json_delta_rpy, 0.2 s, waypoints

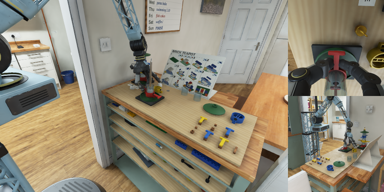R 654 -245 79, -7 -19 -98, 95 -32 0, 7, tips 0 -15 176, 30 124 157, 0 15 176, -30 124 157. Camera -103 -609 471, 79 38 -48, 44 -90 1

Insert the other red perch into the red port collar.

{"arm": {"position": {"x": 0.1, "y": 0.0, "z": -6.2}, "rotation": {"roll": 0.0, "pitch": -0.2, "yaw": 0.1}, "grip": 0.00, "thumb": {"thumb_x": 0.0, "thumb_y": 7.6, "thumb_z": -2.8}, "index": {"index_x": 0.0, "index_y": 0.0, "index_z": 0.7}, "middle": {"middle_x": 0.0, "middle_y": -12.7, "middle_z": -5.0}, "ring": {"ring_x": 0.0, "ring_y": 0.0, "ring_z": -0.1}}}
